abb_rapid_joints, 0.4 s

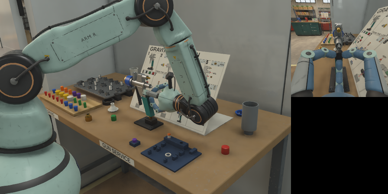R joints 26 56 98 69 99 -45, 427 28 913, 5 100 -2, 87 -5 -50, 18, tips 0 -18 132, 14 7 132, -15 8 131. Torso joints 260. Base. Camera -231 -690 1268, 62 70 -35, 73 -68 -7
MoveAbsJ [25.6,55.9,98.0,69.1,98.9,-44.6], vmax, fine, tool0;
g_MoveTo 17.8;
Set_thumb [0.0,-18.0,131.8];
Set_index [14.0,7.4,131.6];
Set_middle [-15.0,7.9,131.5];
Set_torso [259.6];
Set_base [0.0,0.0,0.0];

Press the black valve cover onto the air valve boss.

MoveAbsJ [25.8,56.0,97.8,69.0,99.0,-43.7], vmax, fine, tool0;
g_MoveTo 25.2;
Set_thumb [0.0,-23.1,131.9];
Set_index [18.1,9.3,131.7];
Set_middle [-18.9,9.9,131.6];
Set_base [0.0,0.2,0.0];
